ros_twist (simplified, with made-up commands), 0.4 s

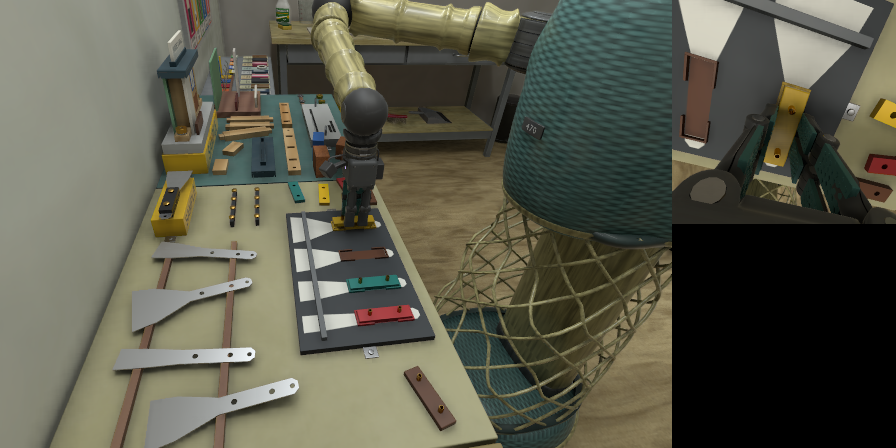R 557 -33 43, 1 0 -100, -7 -100 0, 25. Base. Camera 778 635 523, -21 -78 -59, -97 23 4

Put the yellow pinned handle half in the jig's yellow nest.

twist: {linear: {x: -0.002, y: -0.001, z: -0.014}, angular: {x: 0.00, y: 0.00, z: 0.00}}
gripper: {position: 0.017}
cmd_vel: {linear: {x: 0.000, y: 0.000}, angular: {z: 0.000}}
